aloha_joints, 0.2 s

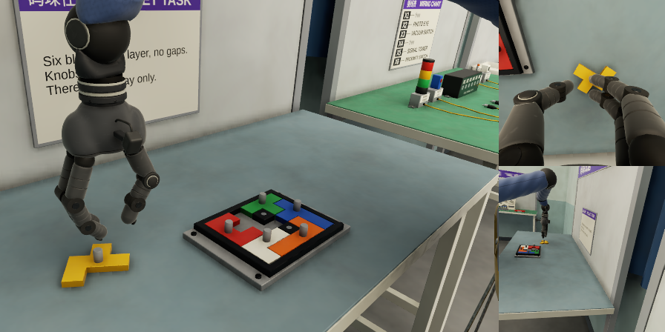R joints 113 -11 -110 83 -68 26 117, 691 312 84, -1 1 -100, 39 92 0, 28, tips 0 -26 177, 15 25 178, -15 24 178. Torso joints 602. Camera 276 710 426, 40 -82 -41, -88 -47 7
[1.976, -0.186, -1.920, 1.445, -1.188, 0.454, 2.048, 0.19, 0.000, -0.026, 0.177, 0.015, 0.025, 0.178, -0.015, 0.024, 0.178, 0.602]

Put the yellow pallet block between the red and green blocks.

[1.955, -0.222, -1.943, 1.381, -1.174, 0.441, 2.007, 0.19, 0.000, -0.027, 0.177, 0.015, 0.025, 0.178, -0.015, 0.024, 0.178, 0.602]
